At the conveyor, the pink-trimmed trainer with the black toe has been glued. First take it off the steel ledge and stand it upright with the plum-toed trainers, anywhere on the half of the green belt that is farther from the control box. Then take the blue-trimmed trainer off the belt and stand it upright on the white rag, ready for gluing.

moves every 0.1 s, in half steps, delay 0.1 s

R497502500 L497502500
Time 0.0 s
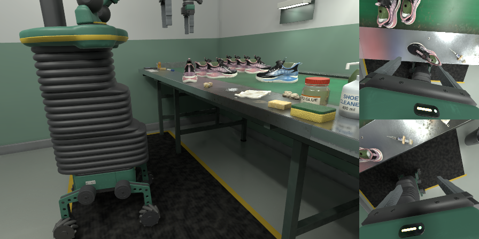C517 R487475526500600500520500402110e419369521 L516477627500600500520500402110e441390620

B504501500
B515502500
B529505500
B541507500
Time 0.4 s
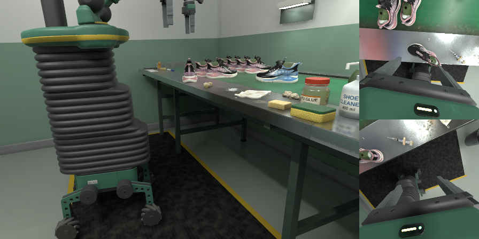C517 R490474527501600500520500402110e421369522 L519477628500600500520500402110e443390621

B551509500
B557509500
B559509500
B556509500
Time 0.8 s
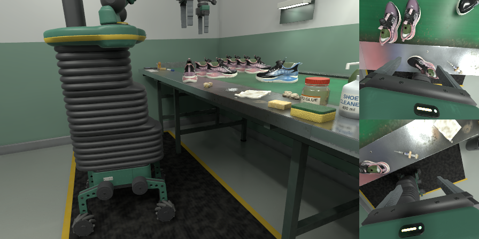C517 R513475536500600500520500402110e441369529 L542478637500600500520500402110e464390629

B551508500
B541507500
B529505500
B515502500
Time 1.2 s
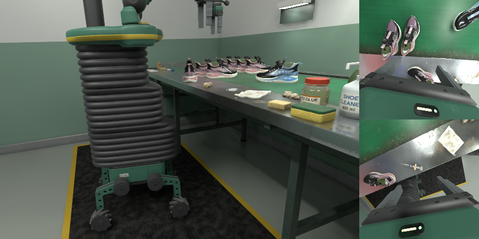C517 R533475543499600500520500402110e462369537 L562478645499600500520500402110e484390637

hold
hold
hold
hold
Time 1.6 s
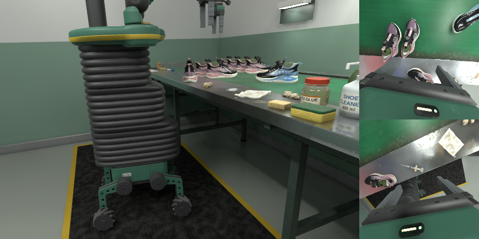C517 R533475543500600500520500402110e465369539 L563477645500600500520500402110e488390638

hold
hold
hold
hold
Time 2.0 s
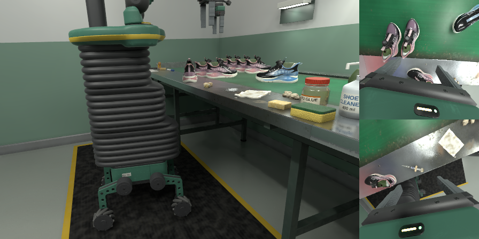C517 R534475544500600500520500402110e466369539 L564478645499600500520500402110e488390638

R496500499
hold
L494506498500498500500
L475516494499492502500
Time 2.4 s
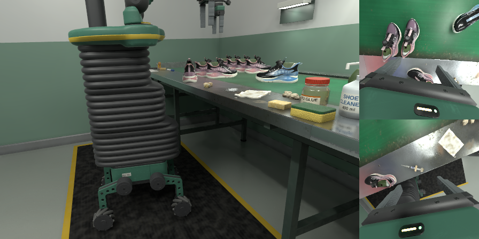C517 R534475544500600500520500402110e466369539 L563478645500600500520500402110e488390638

L455528488498484506500
L449530486497474508500
L452528486498466510500
L456528486495464511500
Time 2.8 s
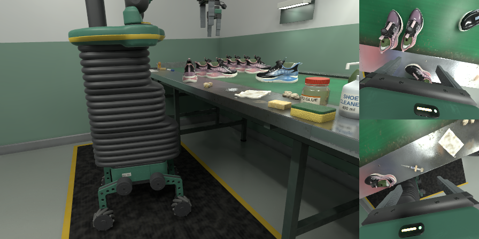C517 R534475544500600500520500402110e466369539 L555483642496600498534500406110e485388637

L458528487494464513500
L458526487492464511500
L458524487493464510500
L458524487493464510500
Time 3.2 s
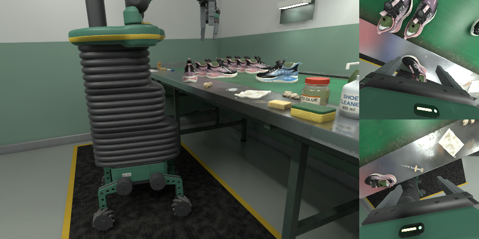C517 R534475544500600500520500402110e466369539 L548488640489599493555500416110e484387637

L459526486491464509500
L459526486491464509500
L459526486490464508500
L459526486490464508500
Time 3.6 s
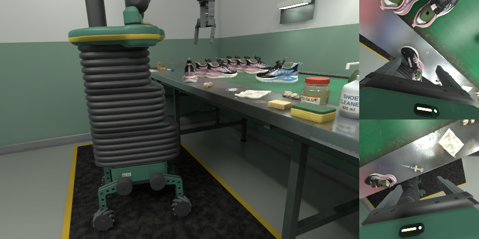C517 R534475544500600500520500402110e466369539 L538493637486597483577500436110e483386638

L459526486490464508500
L459526486489464505500
L462524485489464505500
L462524485488464504500
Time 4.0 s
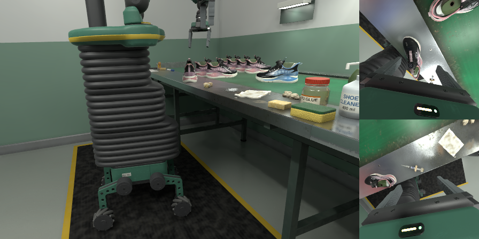C517 R534475544500600500520500402110e466369539 L530499634487595472591500459110e481384639

L463524486488464504500
L463526486488464504500
L463526486489466502500
L460526487490472500500
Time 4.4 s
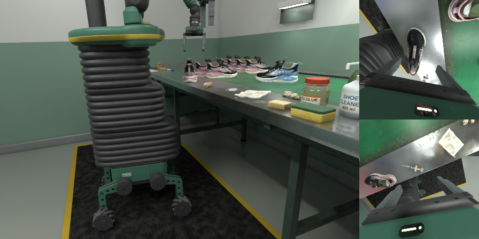C517 R534475544500600500520500402110e466369539 L523504631494592461599500485110e478382642

L462524488493478500500
L470520491496486499500
L479514492
L488508496
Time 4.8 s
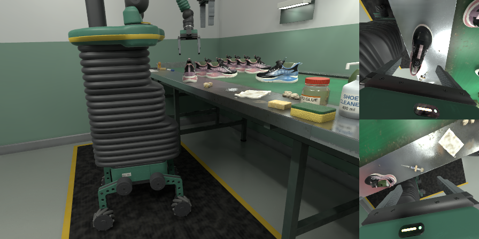C517 R534475544500600500520500402110e466369539 L516508629500590457600500499110e476381645

hold
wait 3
L498502499
L498504499
hold
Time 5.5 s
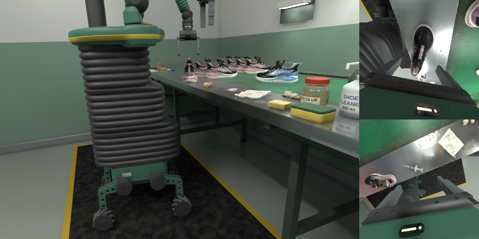C517 R534475544500600500520500402110e466369539 L515509628499590457600500498110e476381645

hold
L498504499
L498522489
L499546477
L501570467
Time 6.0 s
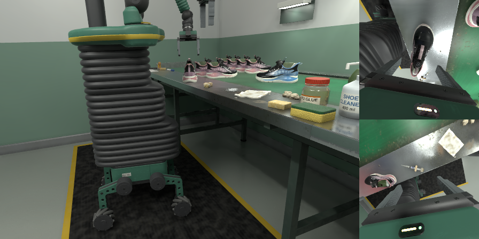C517 R534475544500600500520500402110e466369539 L515511627500590457600500498110e478382645

L502584460499500502500
L500586458
L499582463
L499570467
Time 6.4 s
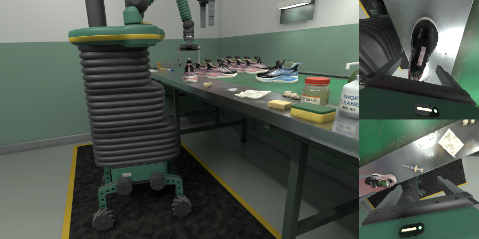C517 R534475544500600500520500402110e466369539 L515527619498590456600501498110e489393648

L497556473
L497540480
L498526489
L499514494
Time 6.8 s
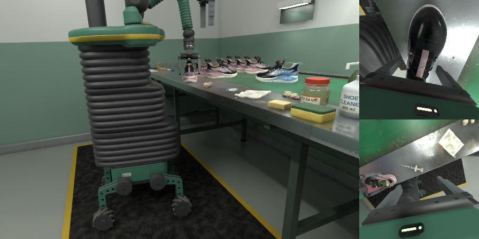C517 R534475544500600500520500402110e466369539 L515539614498590456600501498110e497403651

hold
hold
L497502500500500500460
L498502499500500500460
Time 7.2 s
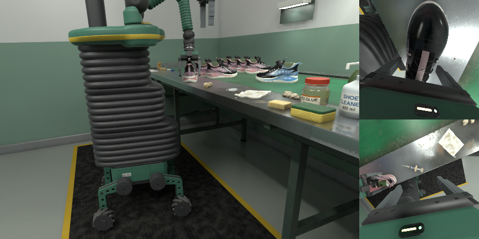C517 R534475544500600500520500402110e466369539 L515540613499590456600501498110e497405651

L498502499500500500460
L498500499501500498460
L497500500501500498460
L500500500500500500490
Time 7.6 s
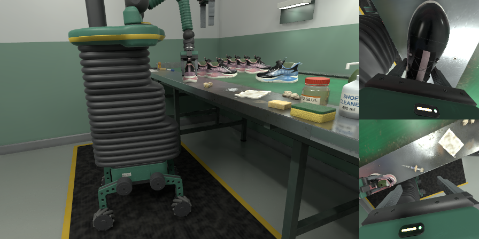C517 R534475544500600500520500402110e466369539 L515541613499590457600500498072e497404651

L498498499500500500490
L497484500500500500490
L499464502
L500442507
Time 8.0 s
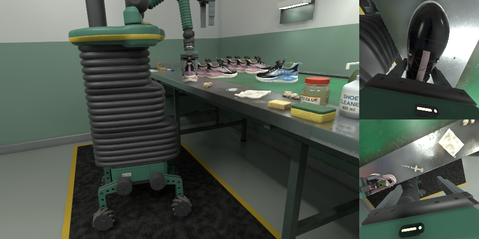C517 R534475544500600500520500402110e466369539 L515539613498590457600501498071e497403650

L499428512
L501438513
L502456511
L500478507
